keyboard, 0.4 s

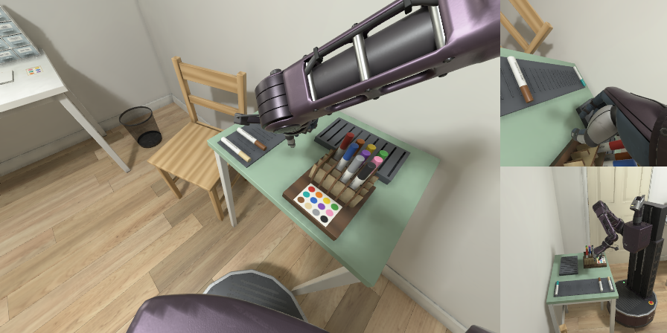R 106 295 315, 21 98 7, 40 -15 91, 11, tips 12 22 104, 13 56 106, 5 36 62, -8 34 56, -18 33 50. Base. Camera 410, 0 79 61, 100 0 0

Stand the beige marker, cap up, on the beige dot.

> a57 f28 w11 i10 e10 j21
